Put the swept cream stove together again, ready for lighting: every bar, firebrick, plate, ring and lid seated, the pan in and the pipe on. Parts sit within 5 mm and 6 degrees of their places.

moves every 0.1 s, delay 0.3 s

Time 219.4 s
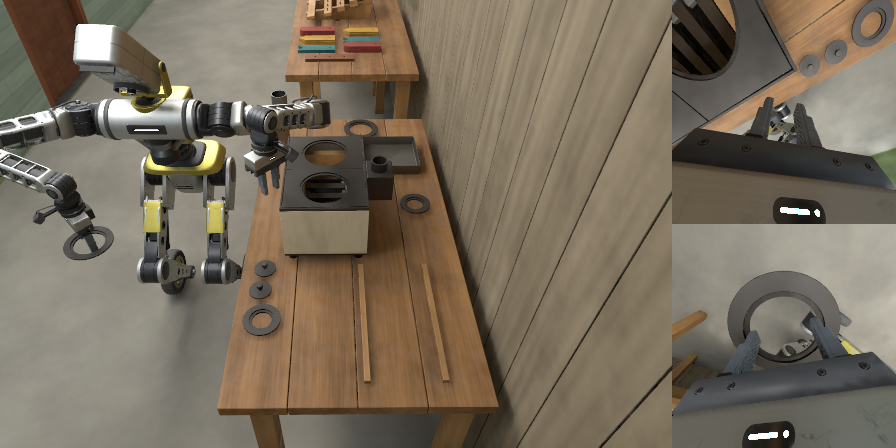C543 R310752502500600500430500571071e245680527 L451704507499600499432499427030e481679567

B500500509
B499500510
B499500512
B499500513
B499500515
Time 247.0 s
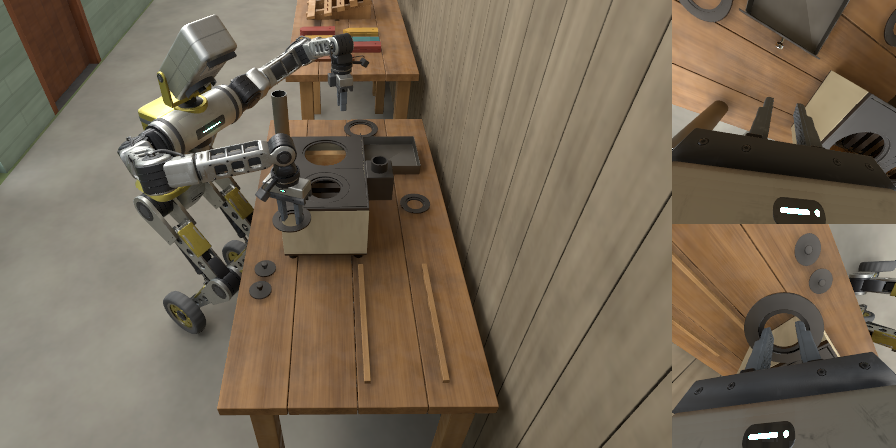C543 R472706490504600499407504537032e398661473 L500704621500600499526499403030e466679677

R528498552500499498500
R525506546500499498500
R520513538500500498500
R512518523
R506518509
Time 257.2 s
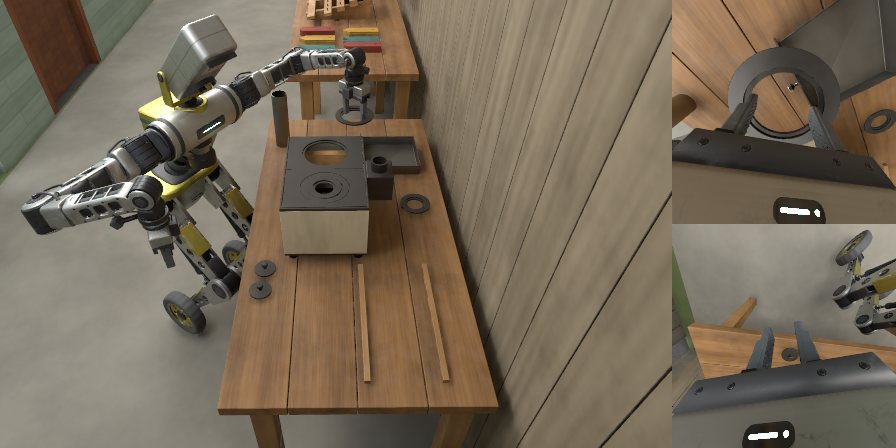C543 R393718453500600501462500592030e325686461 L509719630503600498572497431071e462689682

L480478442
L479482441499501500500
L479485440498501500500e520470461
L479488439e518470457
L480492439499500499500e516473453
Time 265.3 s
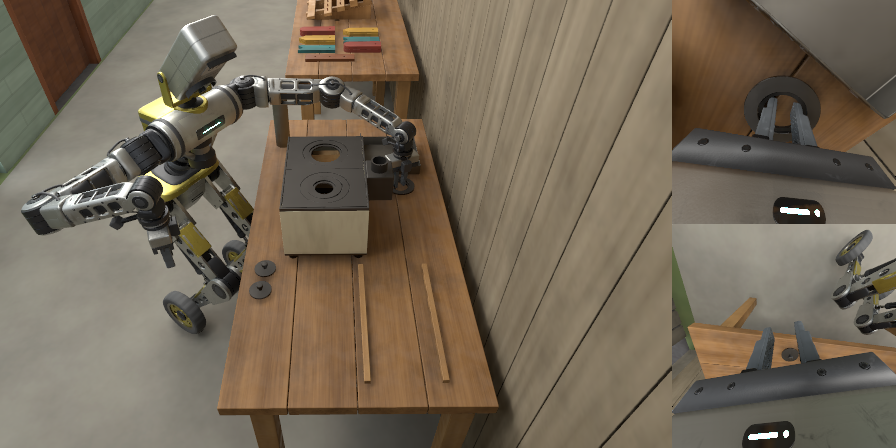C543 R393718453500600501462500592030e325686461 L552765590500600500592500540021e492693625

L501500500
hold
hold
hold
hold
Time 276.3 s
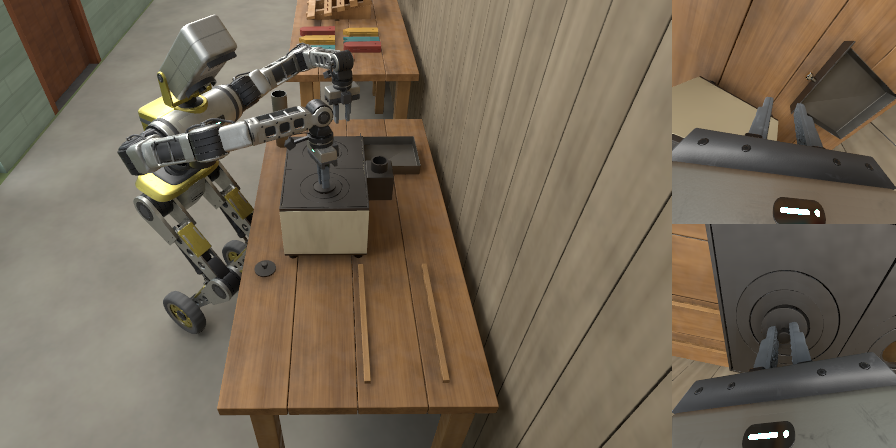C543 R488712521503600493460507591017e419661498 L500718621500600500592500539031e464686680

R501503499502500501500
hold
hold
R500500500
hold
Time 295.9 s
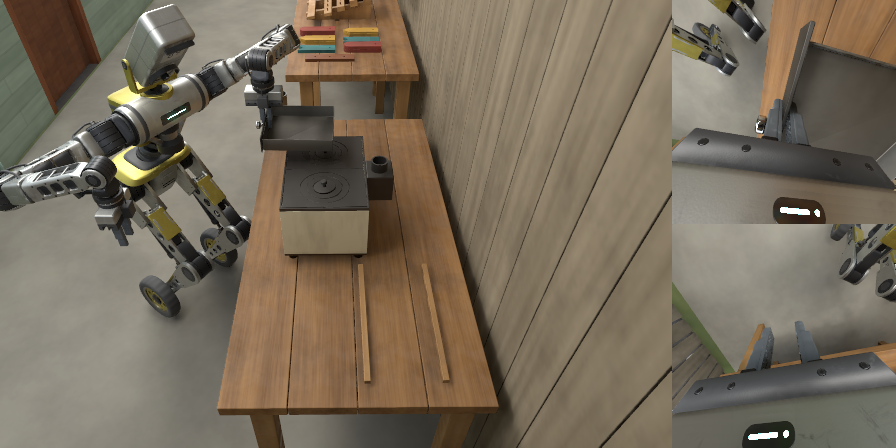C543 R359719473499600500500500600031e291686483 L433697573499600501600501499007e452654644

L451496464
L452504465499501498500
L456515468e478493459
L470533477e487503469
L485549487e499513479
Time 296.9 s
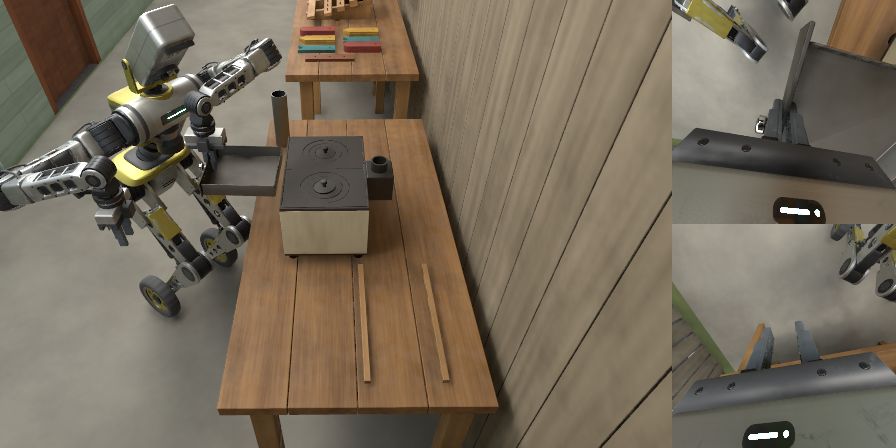C543 R359719473500600500500500600031e291686483 L400727549499600501600501498007e442655607

L501549500e499521485
L501537500e498516488
L500524500
L501510500
hold
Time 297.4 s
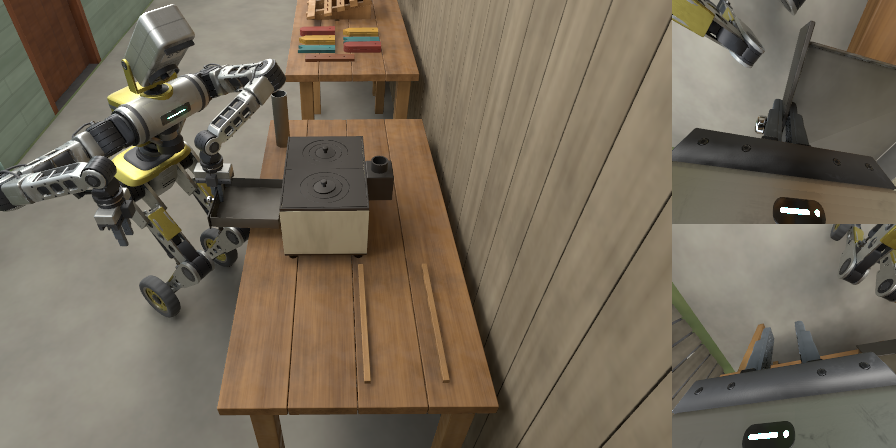C543 R359719473499600500500500600031e291686483 L400753549498600501600502498007e443668599

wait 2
L500498500
L501498500499500497500
L508498500499501496500
L514498501500501496500
L511498503
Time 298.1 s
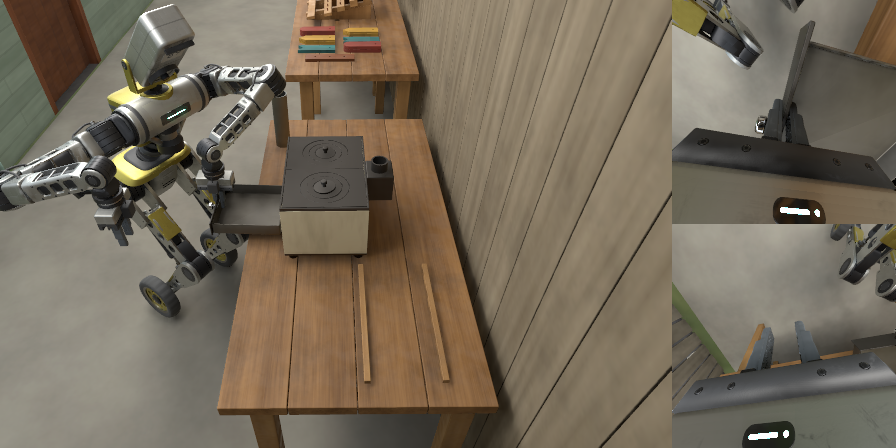C543 R359719473499600500500500600031e291686483 L400755549499600500600501498007e443669598

L505498504
L504498499499498498500
L509498493499496498500
L516499493
L522499496
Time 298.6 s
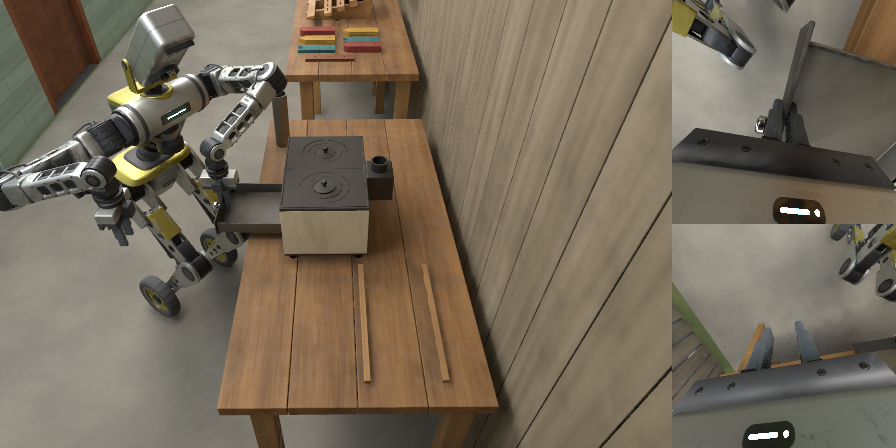C543 R359719473499600500500500600031e291686483 L405755550502600500600498497007e445668600

L529498499
L535498500500499498500
L538498500
L538499500
L537499500
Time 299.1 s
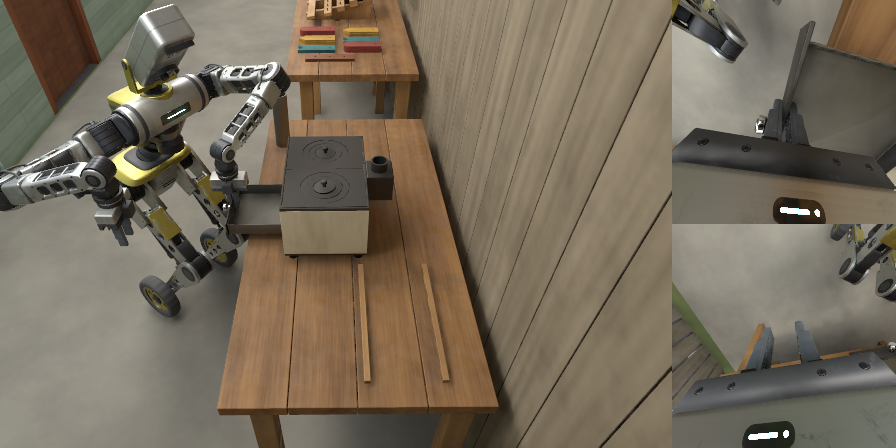C543 R359719473499600500500500600031e291686483 L416755548502600500600498501007e449670606

L534499500
L527499500
L518500500
L509500499
hold
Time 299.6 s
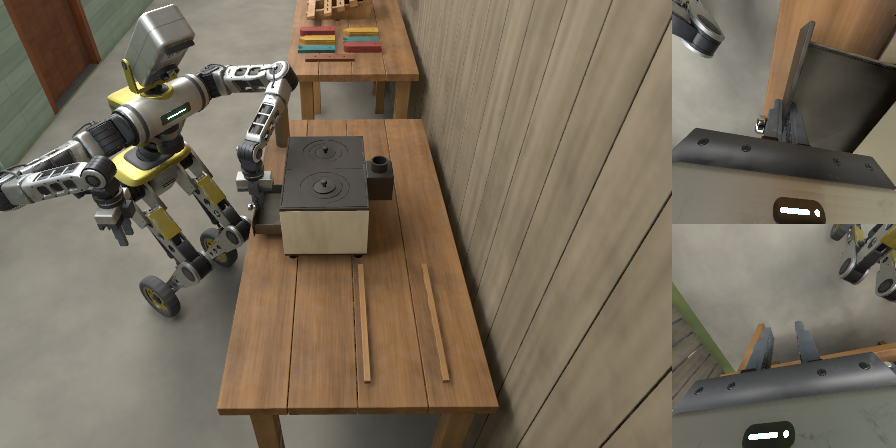C543 R359719473499600500500500600031e291686483 L437756549502600501600498501007e453673613

hold
L500498500
L500500500500500500511
hold
hold
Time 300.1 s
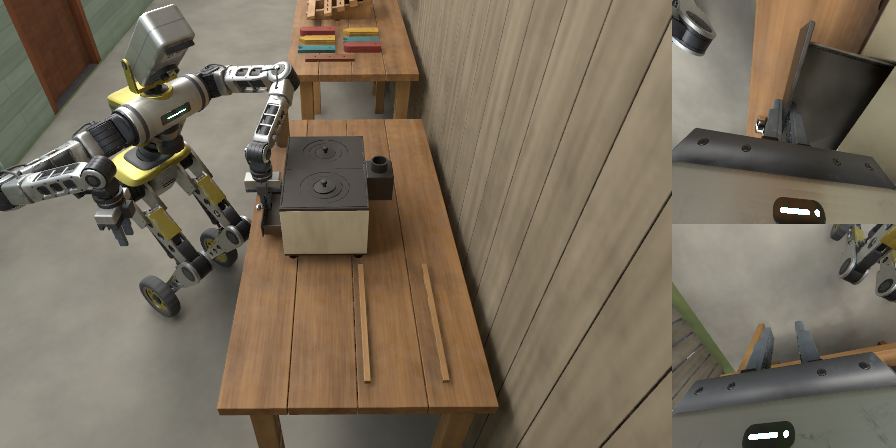C543 R359719473499600500500500600031e291686483 L439756549502600501600498501007e453674613

hold
L500498500
L500489500
L499479500
L496470499500500497500e494479501
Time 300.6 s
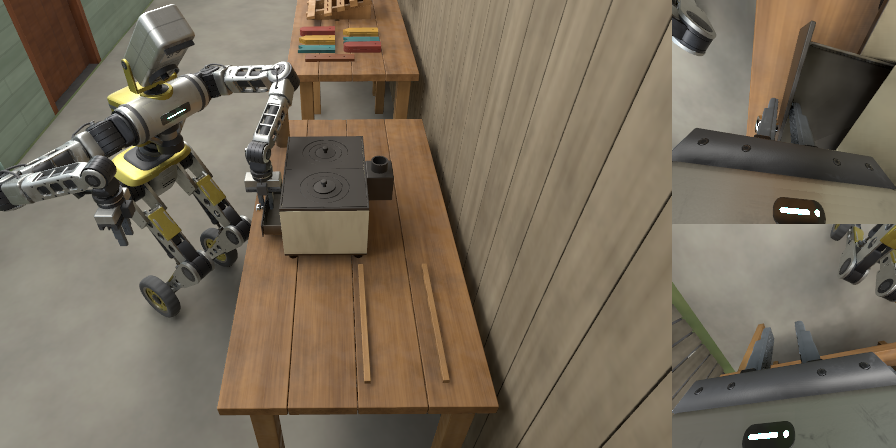C543 R359719473499600500500500600031e291686483 L439755548502600501600498501018e453674613

L491468497500500493500
L482480493500500486500
L474496490500500480500
L471506489500500478500
L475512490500500480500
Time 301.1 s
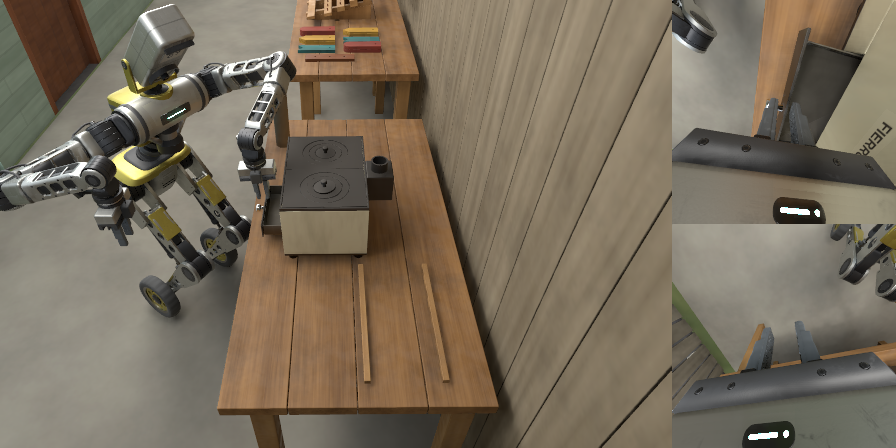C543 R359719473499600500500500600031e291686483 L433743546517598501598483501018e449663611

L489522494500500488500
L505527497500500495500
L522519500
L533506500
L537501500
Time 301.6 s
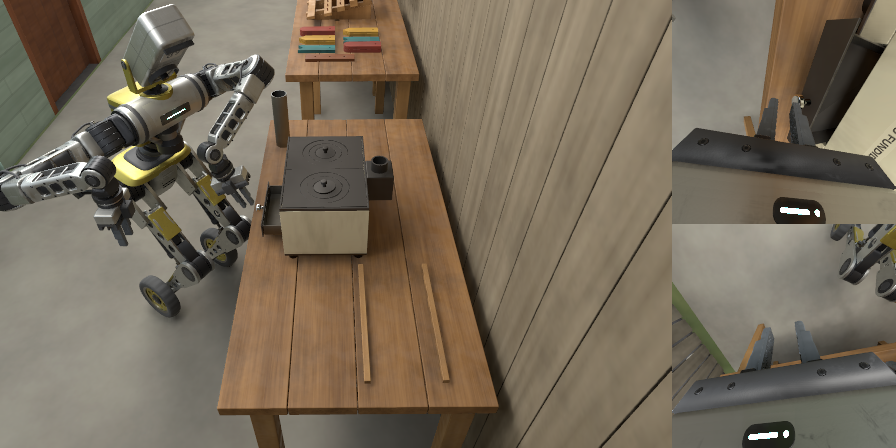C543 R359719473499600500500500600031e291686483 L427753543541591501591459501017e436662594

L532501501
L525500501
L519500500
L511500500
hold
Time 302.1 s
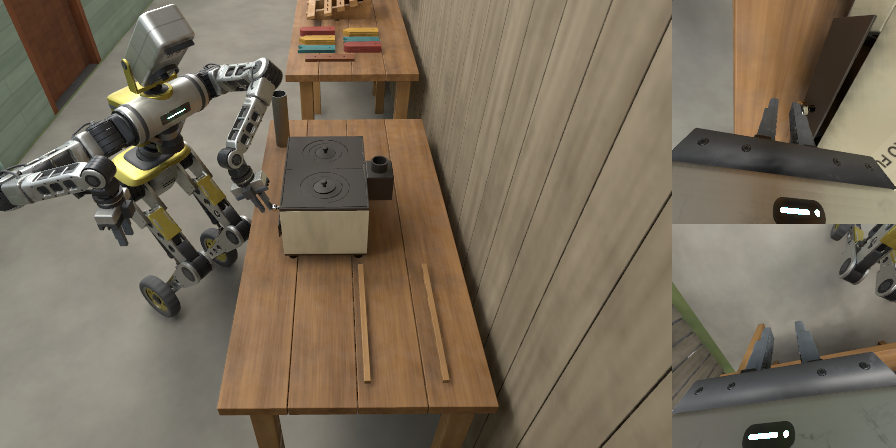C543 R359719473500600500500500600031e291686483 L443753543540591501591459501018e442664599

hold
R500492500 L490495500e495493498
R500483500 L480490500500500500500e491489496
R500472500 L482484500500501501500
R500467500 L493481500500500502500
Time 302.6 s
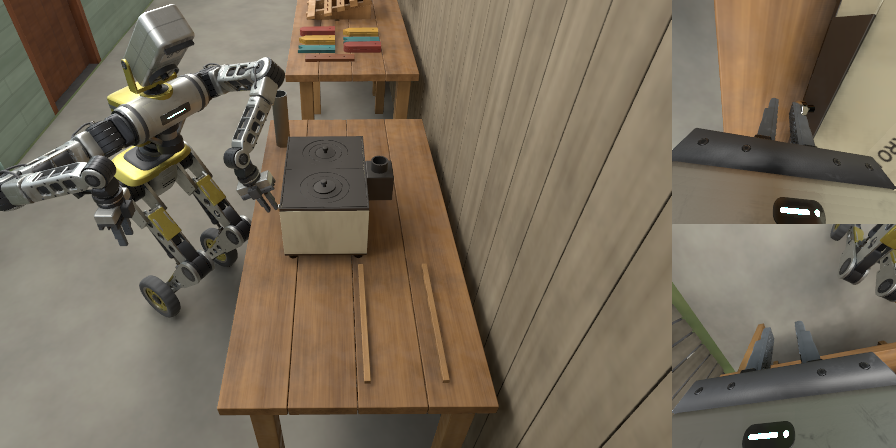C543 R359718473499600500500500600031e291686483 L443752543540591501591459501018e442664600

R501470500 L499479500500500503500
R500477500e504482501 L499479500500500504500
R500480500e500480503 L498479500500500505500
R500479500e500480504 L498477500500500505500
R500480500e501481504 L498465500500500508500
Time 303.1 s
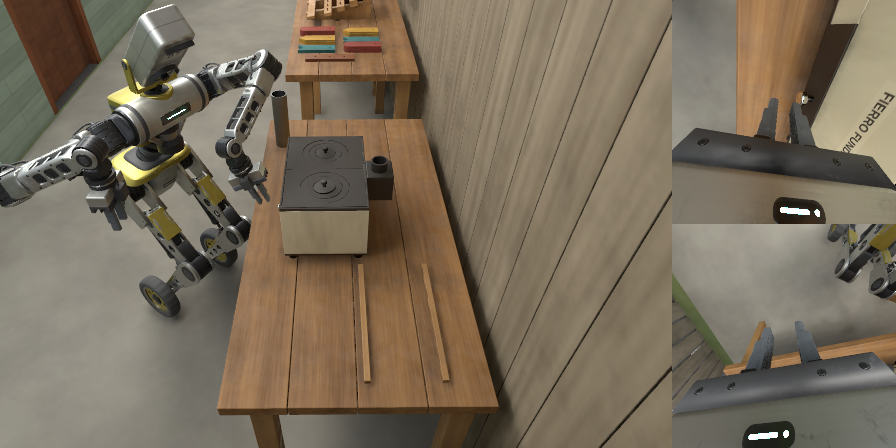C543 R359703473499600500500500600031e295680482 L439742543537593500593463501018e441658603

R500481500e499482505 L498452499500500511500
R500488500 L497446500500500513500
R500496500 L496447500500500514500
L497450500500500513500
L497455500500500511500
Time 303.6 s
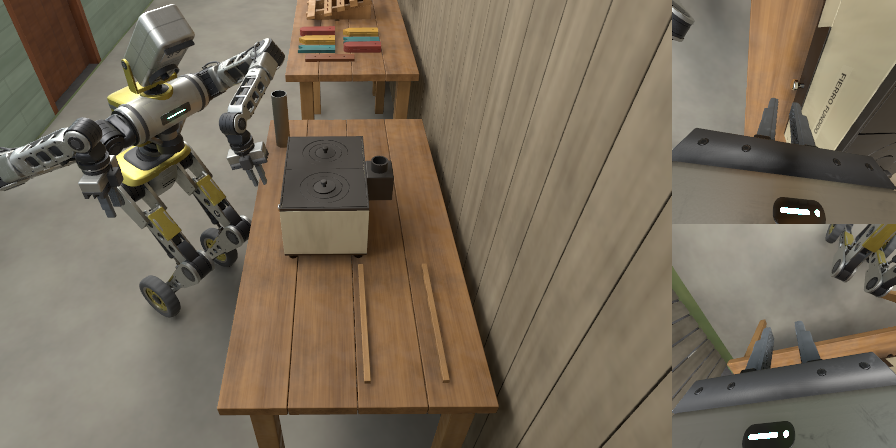C543 R359693473500600500501500600031e295670484 L437721543520598500598480501018e443653611

L498465500500500509500
L499475500500500506500
L499487500500500503500
hold
hold
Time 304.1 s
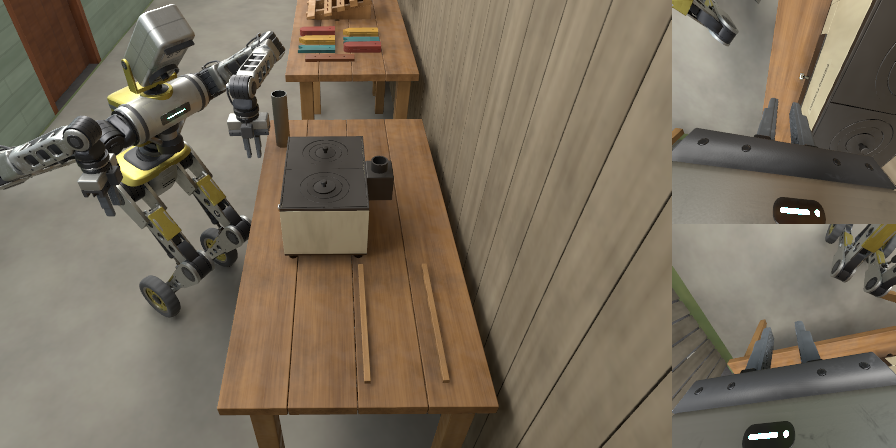C543 R359693473499600500500500600031e295670484 L436699543501600499600499501018e443650615

hold
hold
hold
L501501499
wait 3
B501500504
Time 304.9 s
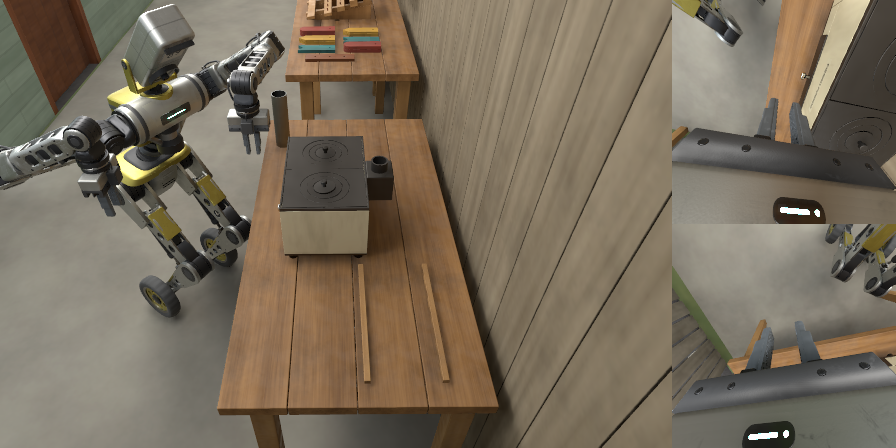C543 R359693473499600500500500600031e295670484 L436698543500600499600500501018e443650614

B502500515
B503500530
R501500500 L501500501500499500500 B504500544
B505500556
R501500500 L501500501 B506500564
B506501569
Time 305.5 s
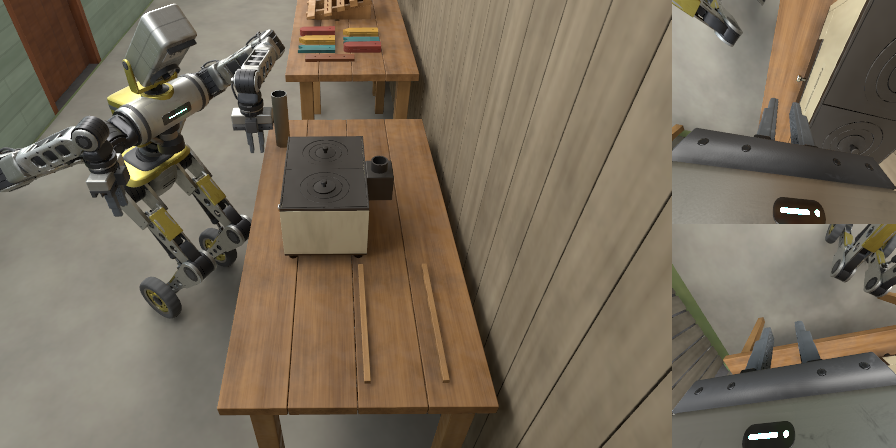C543 R370693474500600500492500600031e306670479 L441698550500600499600500509018e442650622

B506501569
R500500501 B506500566
B506500559
B505500548
B503500534
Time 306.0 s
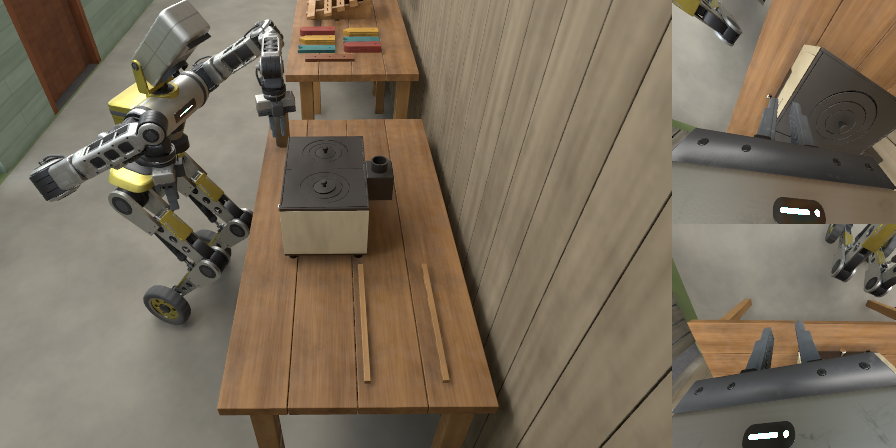C543 R402693482499600500470500595031e342670472 L454698572500600499595500532018e437650645

R499500499500500499500 L499500499 B501500519
B501500509
R499500499 B504500513
B509500527
R501500501 B513501543
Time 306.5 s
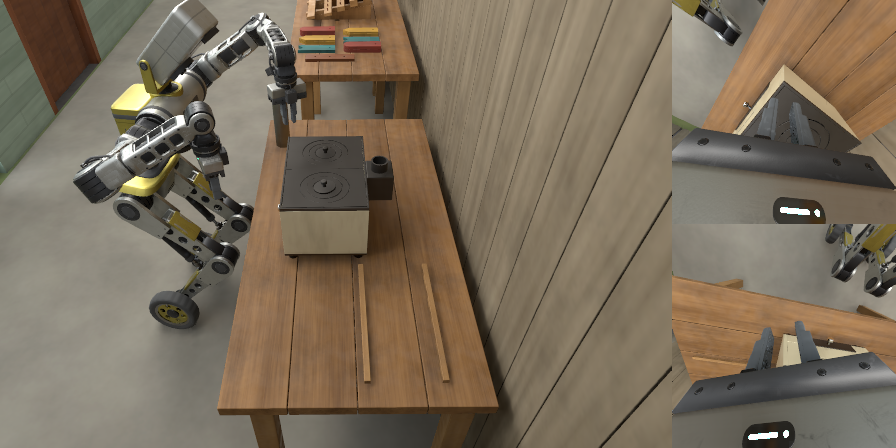C543 R420693490500600500457500590031e358670471 L458698586500600499589500545018e433650654

B517501556
R501500501 B519501565
L501500501 B521501569
L500500501 B521502569
B520501566
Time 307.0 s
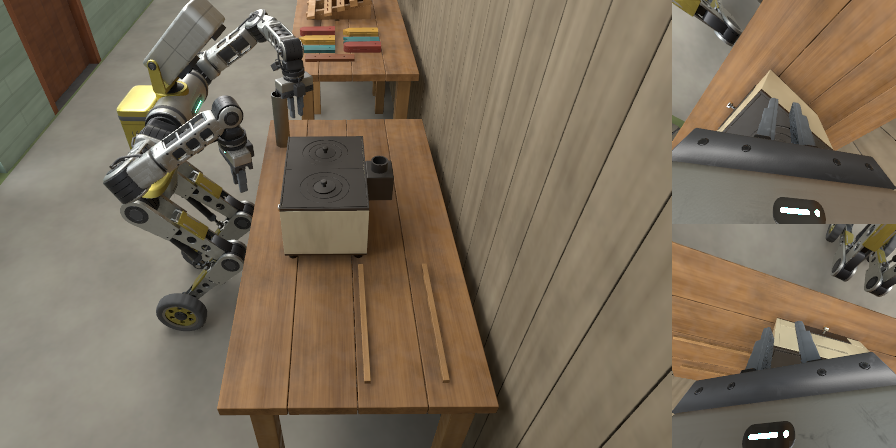C543 R441693501500600500444500583031e387670474 L466698602501600500582500558018e430650667

B517501559
B514501548
B510501535
L500500499 B506500520
R499499499
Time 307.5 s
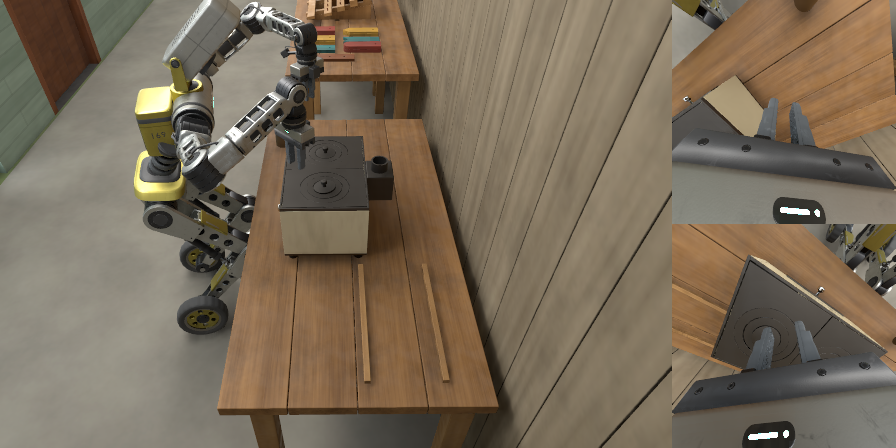C543 R475693528500600500424500566031e426670486 L473698632501600500564500577018e422650683

R499500498 L500500498
hold
R500500500
hold
hold
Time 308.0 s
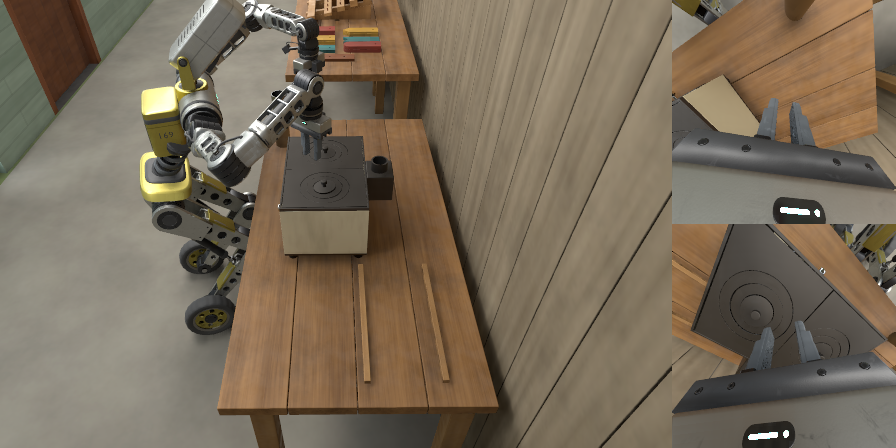C543 R479693531500600500422500563031e431671488 L473698635501600500561500579018e421650685

B501500499
B507500490
B520500474
R501501499 L501501499 B533499457
L502501499 B541498448
R500501499 B540498448
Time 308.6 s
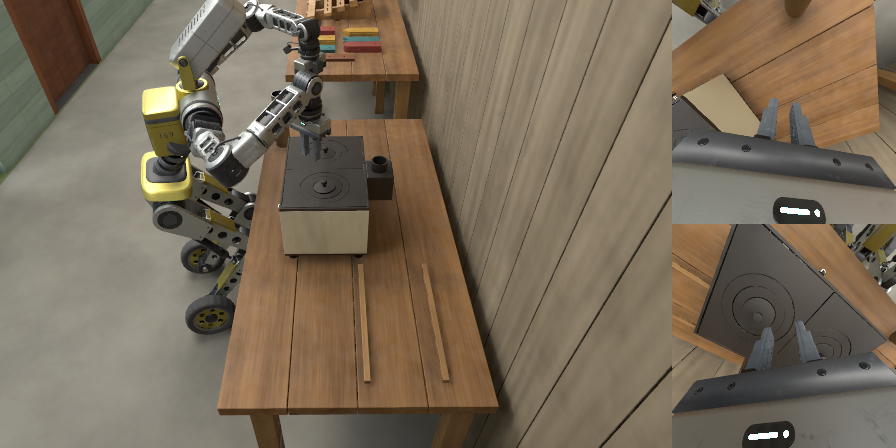C543 R479693529500600500425500566031e430671487 L477698633501600500564500577018e427650685

B532499458
B518499476
R499499501
R499499501 L499499501
hold
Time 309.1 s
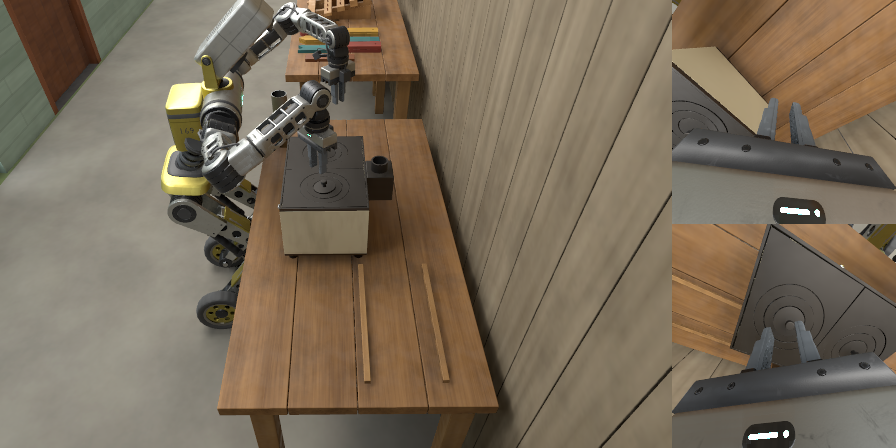C543 R484693515500600500436500577031e429671483 L499698618500600500576500565018e458650678

hold
hold
hold
R497494508500502501500 L497495508500499500500
R494490519501506501500 L493492518500498500500
R489492536502510502500 L487497533500496500500
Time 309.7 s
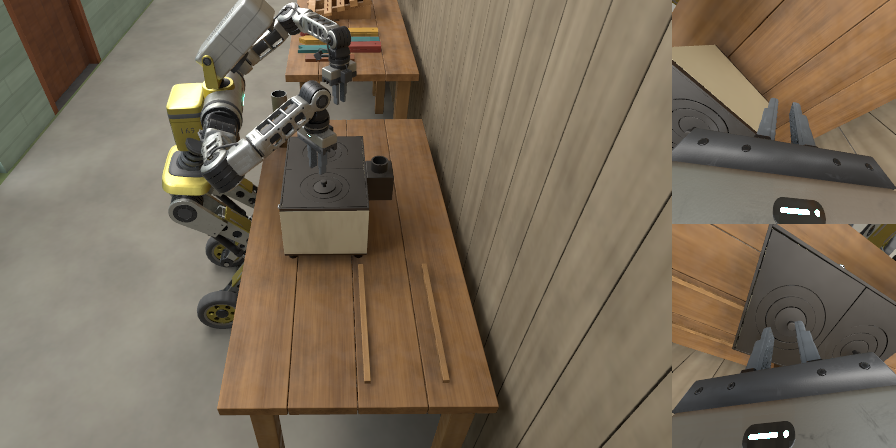C543 R484693516500600500436500577031e429671483 L498698619501600500576500566018e457650678

R486498550503514503540 L483504546500494500512
R483502559503517504540e514483511 L481509555500494500500
R481505563503518505532e518483514 L479513557500493501500
R481507564503519505500e518478518 L478515557500493501500
R481508564503519505500e517473522 L478515558500493500500
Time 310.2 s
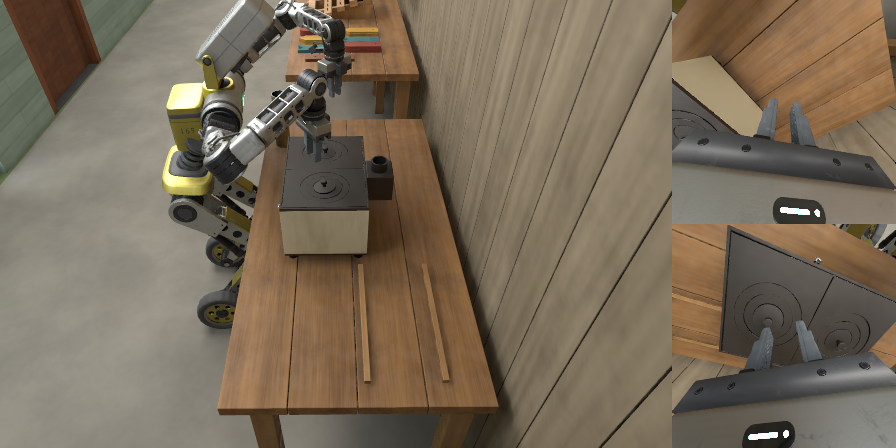C543 R478691537496600504454495588071e433663487 L491698638501600500570499571030e449650697

R480507564503519505500e517470527 L478514559501493500500
R481507564503518506500e518470532 L478515558501493501500
R481508565503518506500e518470538 L478515558500493501500
R481508565502519506500e517470543 L478515558500493501500
R481507565502519507500e516472547 L478515558501493500500
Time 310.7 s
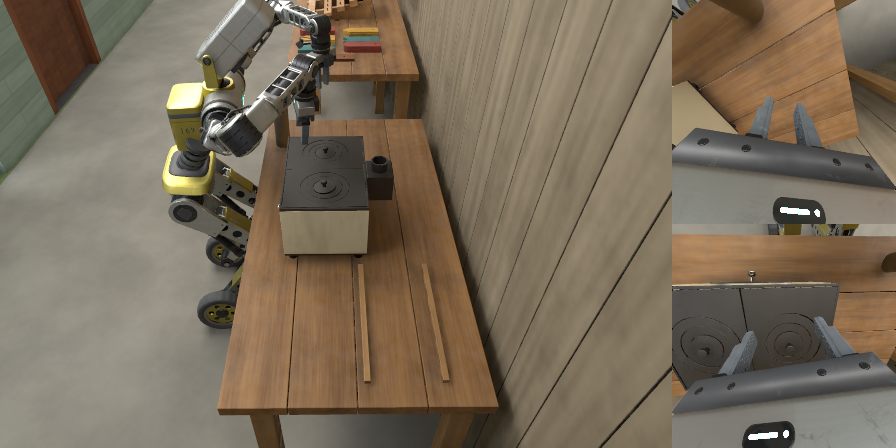C543 R468694568490599510484489598080e443648501 L480706667501600500561500579030e429660722

R482507564502518507500 L479515558501493500500
R482507564502518507500 L480514556500494501500
R481507565501518507500 L481513551500494501500
R481506565501518507500 L485510541501495500500
R482506565501518507500e502490558 L489507529501496500500
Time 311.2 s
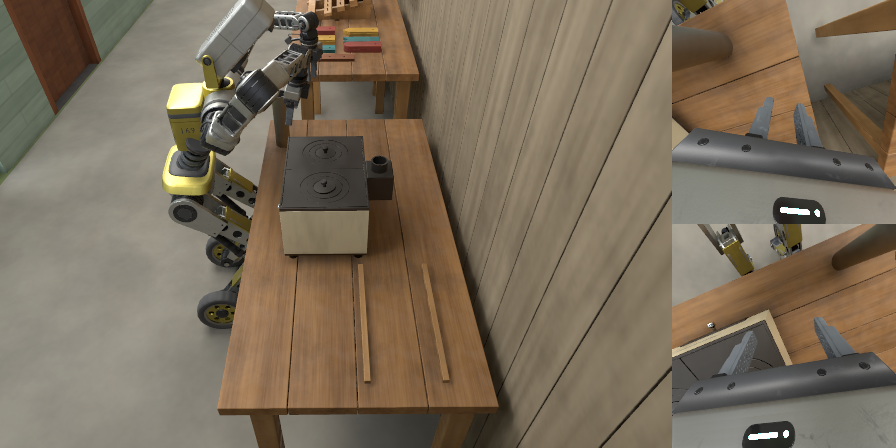C543 R456699606481597517523487596080e451634527 L467715701500600499549500587030e405678736

R482507565501518508500e499495559 L494504515
R482507564500517508500 L499501505
R483506560500516507500e502507552
R485505555500515507500e509515543
R489504542501511506500e510516532
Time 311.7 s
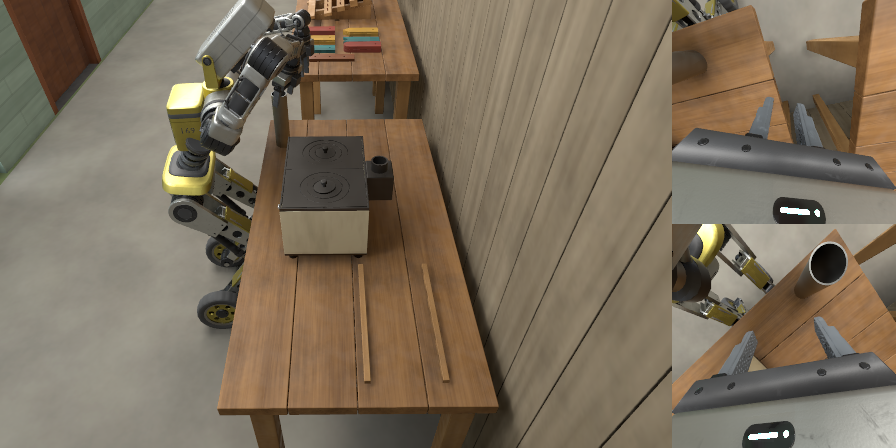C543 R446703637475594523553493585080e452630559 L461718715500600500544500590030e396686737

R493502528501507504500e504511521
R497500515501504501500e500505511
hold
hold
hold
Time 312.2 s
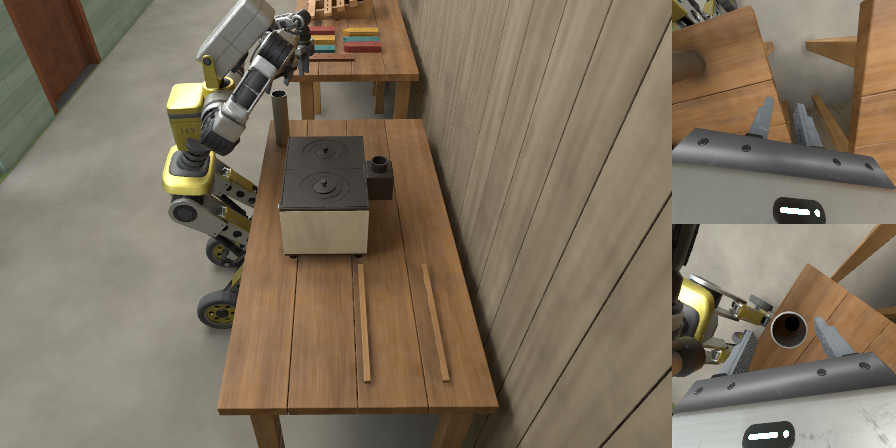C543 R439705660471591528570500572080e454636575 L462718715500600500544500590030e397686737

hold
hold
L499500500
L499499500
hold
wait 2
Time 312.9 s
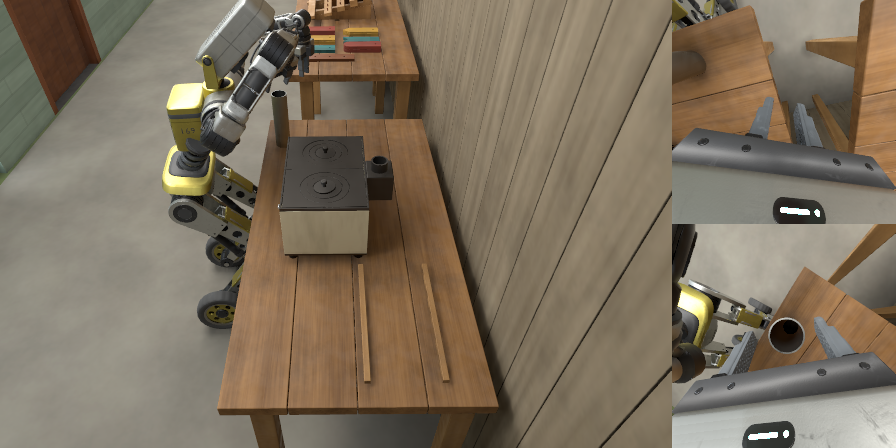C543 R440705660471591529570500572080e454636575 L461718715500600500544500590030e397686737

R500509500
R500518500
R499525500
R499528500
R500529500
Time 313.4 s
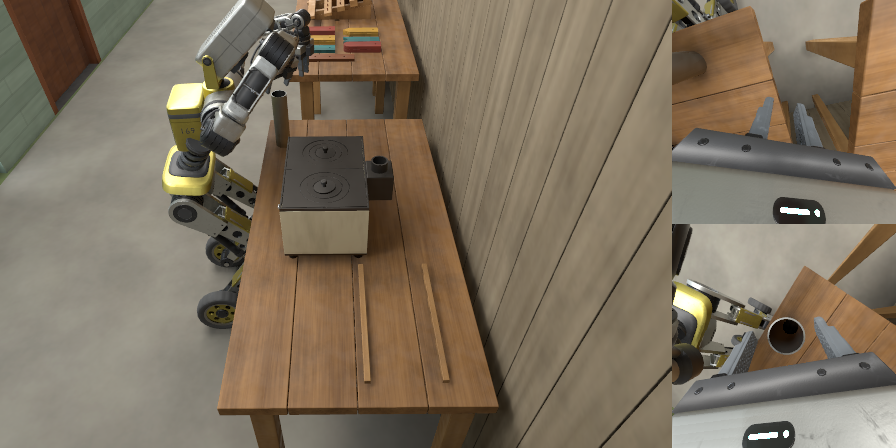C543 R440709660471591529570500572080e455637576 L461718715500600500544500590030e397686737

R500527500
R500521500
R500515500
R500508500
hold
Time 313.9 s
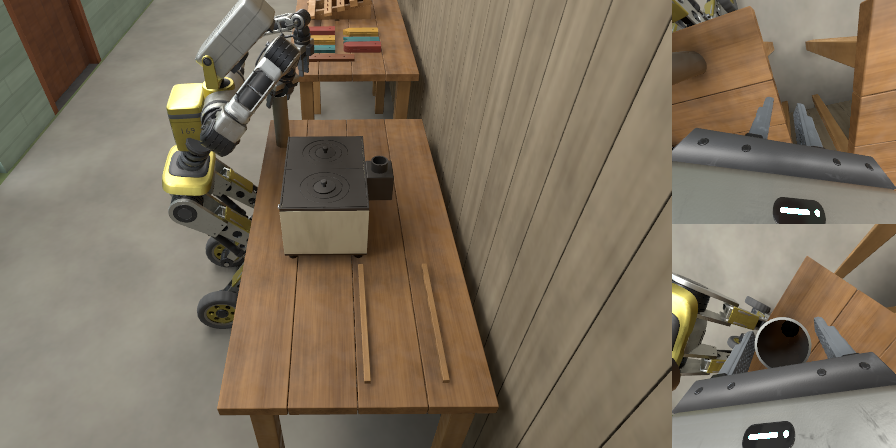C543 R439723660471591528570500572080e458641580 L461718715500600500544500590030e397686737

hold
R500500500500500501460
R500500500500500501460
R500499500500500500460
R500499500500500500460
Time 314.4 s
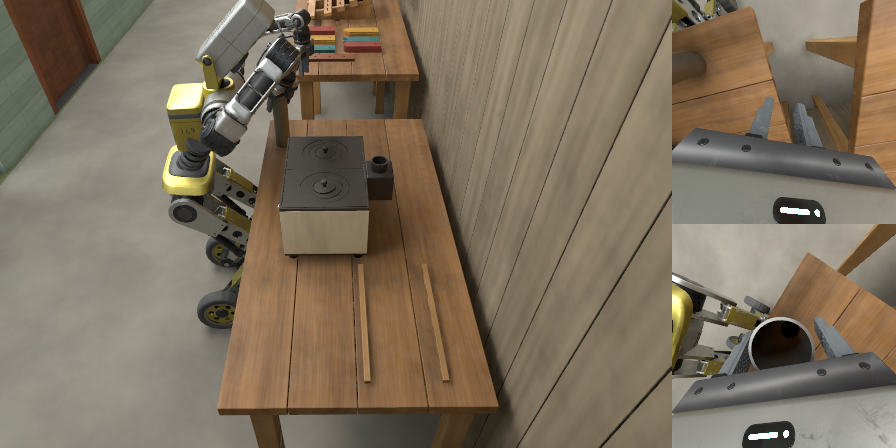C543 R439725660470591528570500572066e458642580 L461718715500600500544500590030e397686737

R500499500500500500490
R500499500500500500490
R500499500500500500490
hold
hold
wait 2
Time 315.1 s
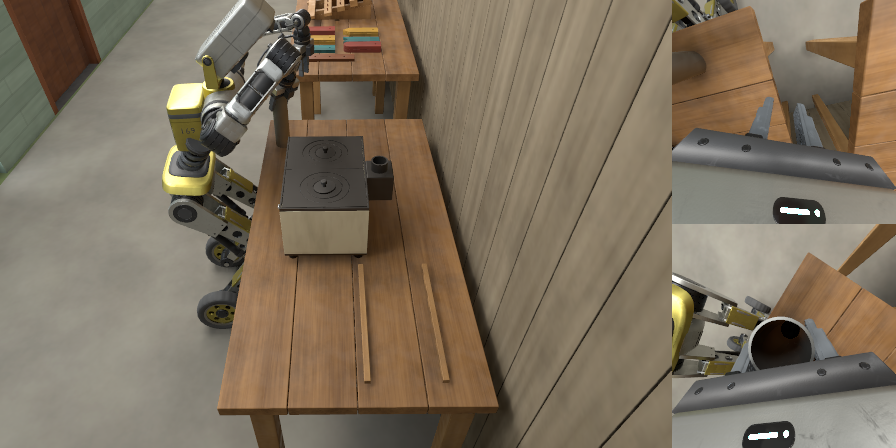C543 R439725660470591528570500572057e458642580 L461718715500600500544500590030e397686737

hold
hold
R500499500
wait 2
R501489498500501500500
R504478494500502499500
R510470485499504499500
R516466477499506499500
R520465472500508499500 L500500500
R522467469500508499500
R523469467500509499500
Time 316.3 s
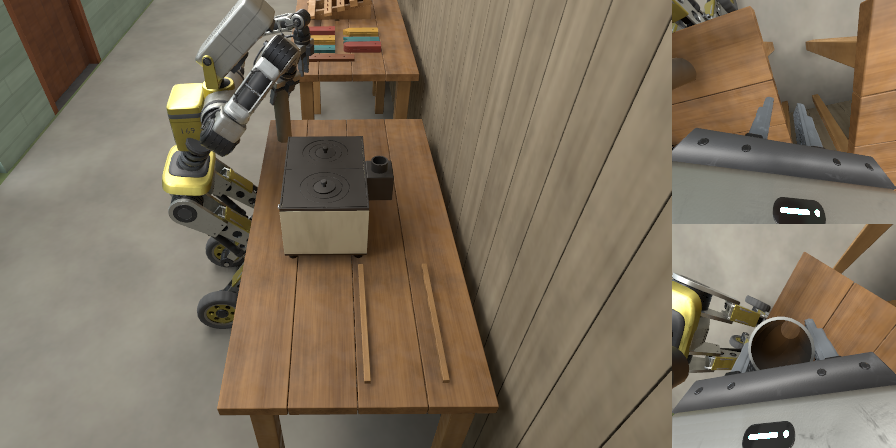C543 R443713654473592529574500567057e456636571 L461718715500600500544500590030e397686737

R523470467500509499500
R523470467500509499500
R523471467500509499500
R523471466500510499500
R524471466500510499500
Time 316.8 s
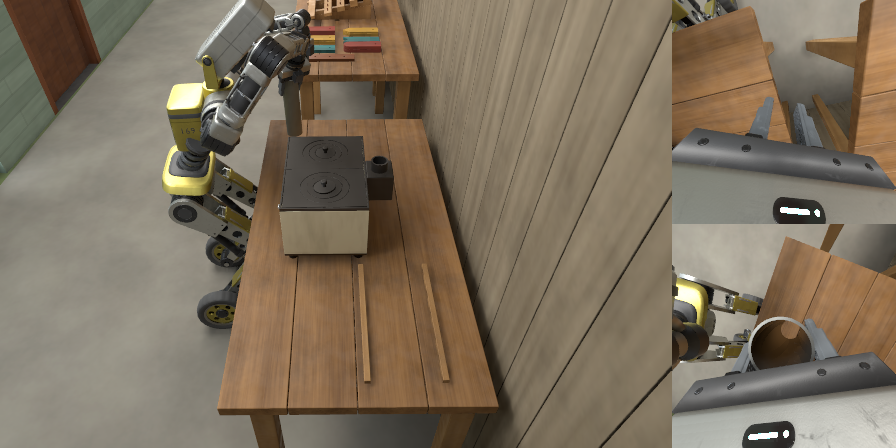C543 R457694635481592534585498552057e452629549 L461718715500600500544500590030e397686737

R524471467501509499500
R524472467501509499500e494505470
R525473466501510500500e498509470
R526475464501510500500
R526478464502510499500e497510473
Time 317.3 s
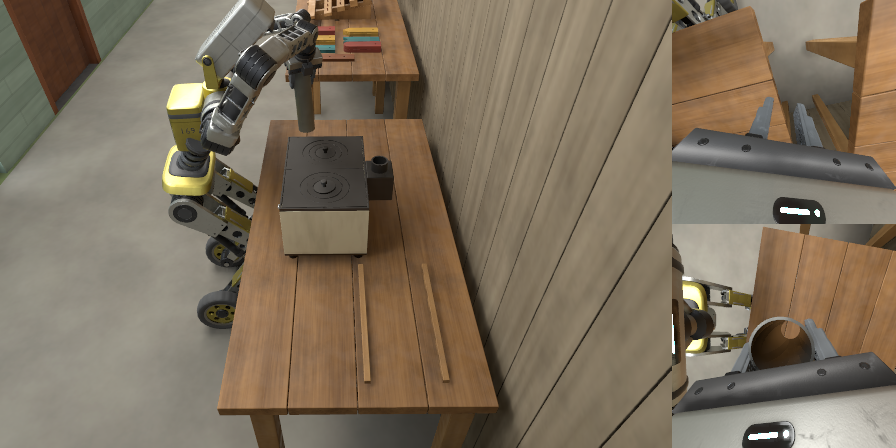C543 R470679616489592538593496536057e446629532 L461718715500600500544500590030e397686737

R525480463502510499500e499513474
R527483462502511500500
R527485462502511500500
R527488462502511499500e501515479
R527490461503511499500
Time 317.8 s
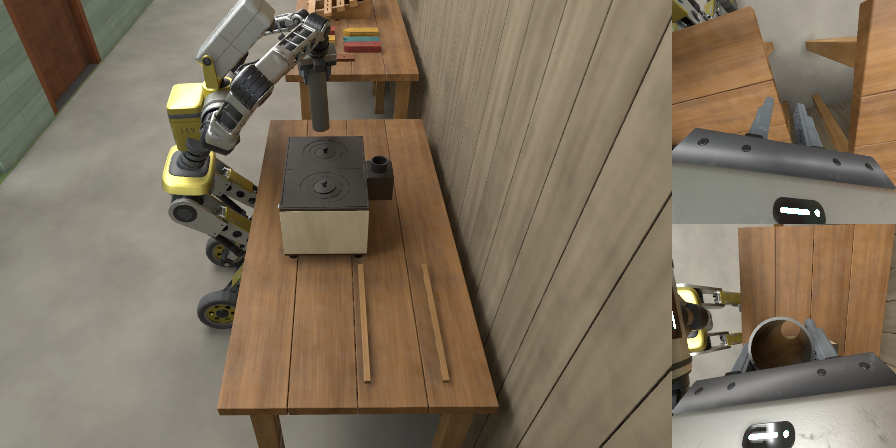C543 R485668596497590543599495517057e445636517 L461718715500600500544500590030e396686737

R528493460503511500500
R528493461503510500500
R528494461503510501500
R528494460503511501500
R527494460504511500500
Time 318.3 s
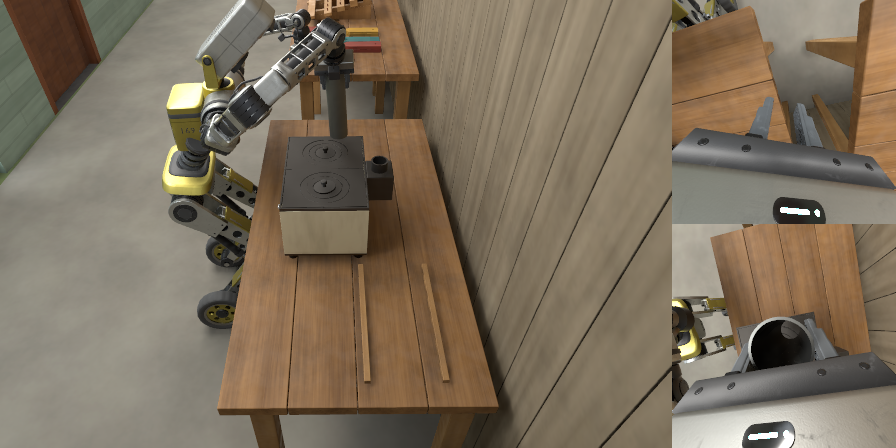C543 R499664577506588547600494498057e445643507 L461718715500600500544500590030e396686737

R527494461504511500500
R528494461504510500500
R528495461504510501500
R526496462504510501500
R524498466504509500500
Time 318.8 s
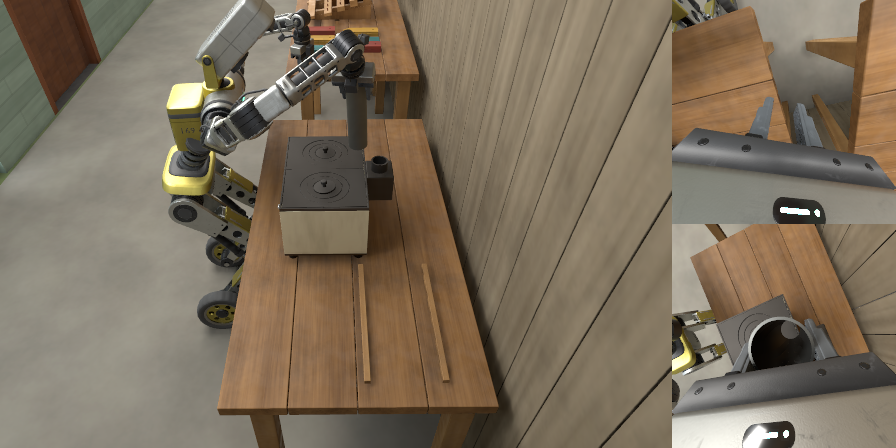C543 R516660553515584551597497476057e446647504 L461718715500600500544500590030e396686737

R518500474503507500500
R512503483502505500500
R505502493
R501500498
Re498497502
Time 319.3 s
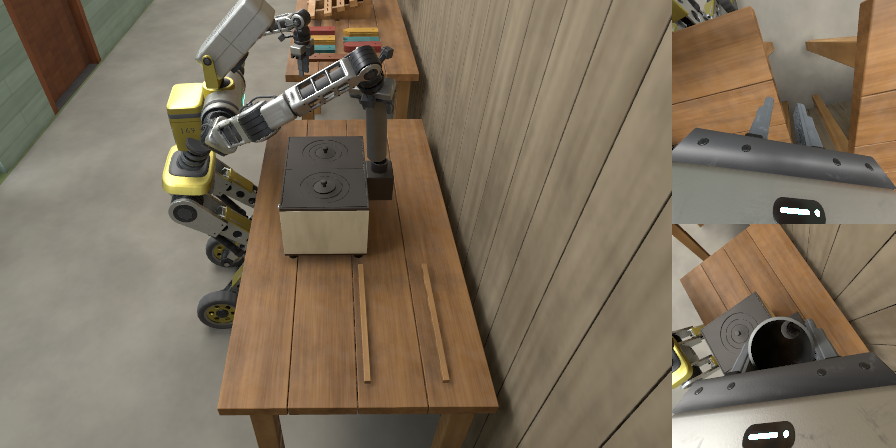C543 R526661538521582554593500463057e451650505 L461718715500600500544500590030e396686737

hold
hold
R500506501501501500500
R501512502
R501510503
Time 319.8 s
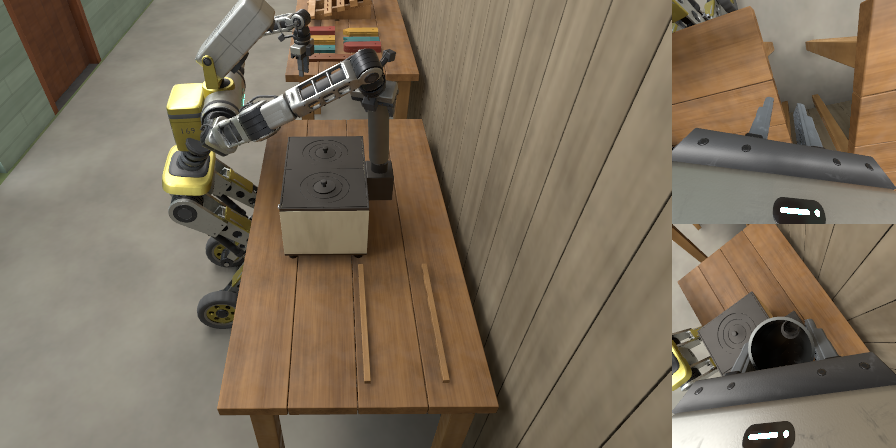C543 R526661538522582554593500463057e450649506 L461718715500600500544500590030e397686737

R502503505
R502499507
R503499508499500500500
R504500510497500501500
R504500511495500502500
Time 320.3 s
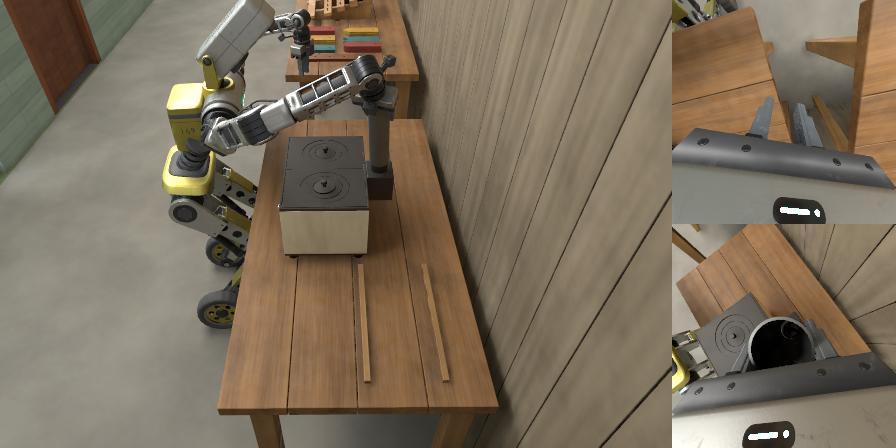C543 R527665540522582554593500462057e450651504 L461718715500600500544500590030e397686737

R504501512494500503500
R505502512494500503500
R504504510495500503500
R502505507496500502500
R501508503498500501500
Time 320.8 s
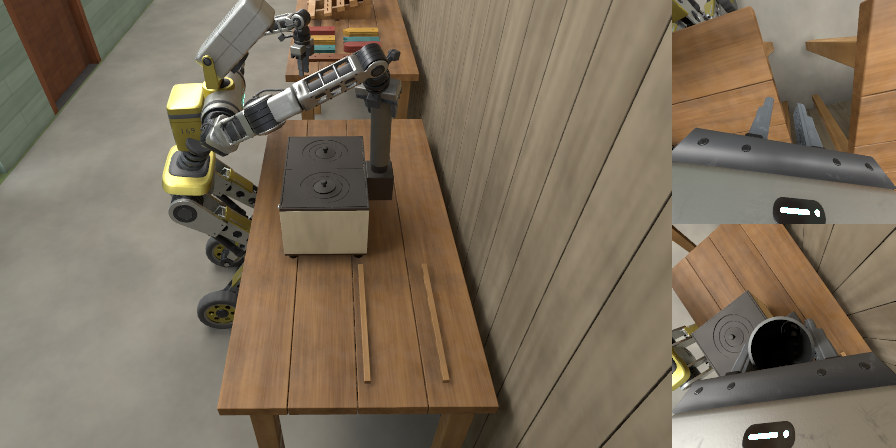C543 R529666546517589542593500462057e454647512 L461718715500600500544500590030e397686737

R500511501498500501500
R500512499
R499510499
R499506499
hold
